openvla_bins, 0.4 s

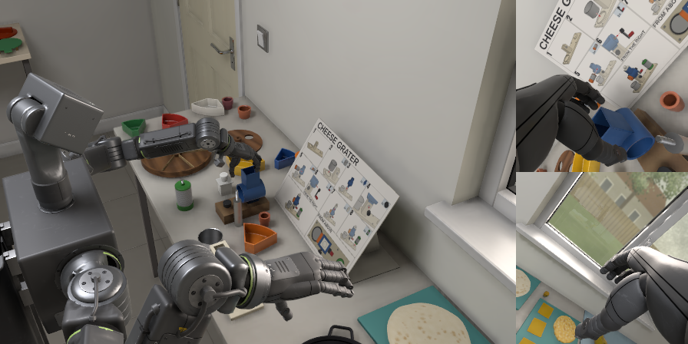R 75 170 750, 41 63 66, 83 -55 2, 72, tips 13 -3 105, 18 82 105, 3 81 105, -10 82 102, -24 82 89. L -41 -2 1662, 2 68 73, -94 25 -21, 63, tips 13 -2 104, 18 -77 105, 3 -78 105, -11 -79 102, -23 -79 90. Base. Camera 1151, -2 -81 -59

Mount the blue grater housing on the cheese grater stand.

127 127 128 128 128 128 227 128 128 128 128 128 128 128 128 128 128 128 128 128 128 128 136 119 137 129 120 122 203 128 128 128 128 128 128 128 128 128 128 128 128 128 128 128 128 128 128
